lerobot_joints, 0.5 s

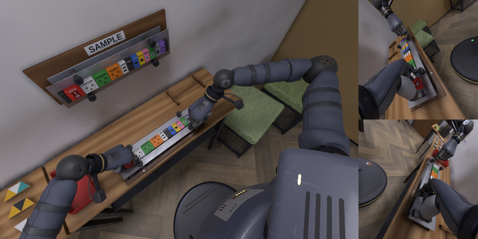R joints 99 53 -103 115 117 -54 -44, 422 -114 62, 0 0 -100, -10 100 0, 25, tips 15 17 125, 15 71 125, 6 43 74, -10 41 66, -22 39 60. L joints 80 72 -79 117 113 -65 -44, 418 220 68, 0 0 -100, -10 99 0, 23, tips 15 -18 124, 15 -68 124, 6 -43 74, -10 -40 66, -22 -39 59. Torso joints 545. Base. Camera 181 132 711, 41 -25 -88, -54 -84 -2
{"right_j1.pos": 99.2, "right_j2.pos": 52.9, "right_j3.pos": -102.7, "right_j4.pos": 115.3, "right_j5.pos": 117.4, "right_j6.pos": -53.6, "right_j7.pos": -43.6, "right_grip.pos": 26, "right_thumb_x.pos": 15.0, "right_thumb_y.pos": 17.5, "right_thumb_z.pos": 124.5, "right_index_x.pos": 15.5, "right_index_y.pos": 71.3, "right_index_z.pos": 125.0, "right_middle_x.pos": 6.3, "right_middle_y.pos": 43.4, "right_middle_z.pos": 73.9, "right_ring_x.pos": -10.0, "right_ring_y.pos": 40.6, "right_ring_z.pos": 65.9, "right_little_x.pos": -21.7, "right_little_y.pos": 39.5, "right_little_z.pos": 59.5, "left_j1.pos": 80.0, "left_j2.pos": 71.6, "left_j3.pos": -78.9, "left_j4.pos": 117.5, "left_j5.pos": 112.5, "left_j6.pos": -64.7, "left_j7.pos": -43.7, "left_grip.pos": 24, "left_thumb_x.pos": 14.9, "left_thumb_y.pos": -18.0, "left_thumb_z.pos": 124.4, "left_index_x.pos": 15.2, "left_index_y.pos": -68.1, "left_index_z.pos": 124.3, "left_middle_x.pos": 6.1, "left_middle_y.pos": -43.1, "left_middle_z.pos": 73.9, "left_ring_x.pos": -10.2, "left_ring_y.pos": -39.9, "left_ring_z.pos": 66.2, "left_little_x.pos": -21.8, "left_little_y.pos": -38.8, "left_little_z.pos": 59.4, "t1.pos": 544.7, "forward.pos": 0.0, "left.pos": 0.0, "turn_left.pos": 0.0}

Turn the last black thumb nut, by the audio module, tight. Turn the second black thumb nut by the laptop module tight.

{"right_j1.pos": 98.9, "right_j2.pos": 47.3, "right_j3.pos": -101.5, "right_j4.pos": 112.1, "right_j5.pos": 117.1, "right_j6.pos": -53.0, "right_j7.pos": -40.7, "right_grip.pos": 30, "right_thumb_x.pos": 15.2, "right_thumb_y.pos": 17.2, "right_thumb_z.pos": 124.5, "right_index_x.pos": 14.4, "right_index_y.pos": 79.2, "right_index_z.pos": 125.8, "right_middle_x.pos": 6.3, "right_middle_y.pos": 43.6, "right_middle_z.pos": 73.6, "right_ring_x.pos": -10.0, "right_ring_y.pos": 40.6, "right_ring_z.pos": 65.3, "right_little_x.pos": -21.8, "right_little_y.pos": 39.7, "right_little_z.pos": 58.9, "left_j1.pos": 80.1, "left_j2.pos": 69.1, "left_j3.pos": -78.9, "left_j4.pos": 121.3, "left_j5.pos": 109.2, "left_j6.pos": -62.6, "left_j7.pos": -37.1, "left_grip.pos": 30, "left_thumb_x.pos": 15.4, "left_thumb_y.pos": -17.9, "left_thumb_z.pos": 124.3, "left_index_x.pos": 14.8, "left_index_y.pos": -81.6, "left_index_z.pos": 126.5, "left_middle_x.pos": 6.1, "left_middle_y.pos": -43.2, "left_middle_z.pos": 74.1, "left_ring_x.pos": -10.3, "left_ring_y.pos": -40.0, "left_ring_z.pos": 66.2, "left_little_x.pos": -21.5, "left_little_y.pos": -38.8, "left_little_z.pos": 59.5, "t1.pos": 544.6, "forward.pos": 0.0, "left.pos": 0.0, "turn_left.pos": 0.0}
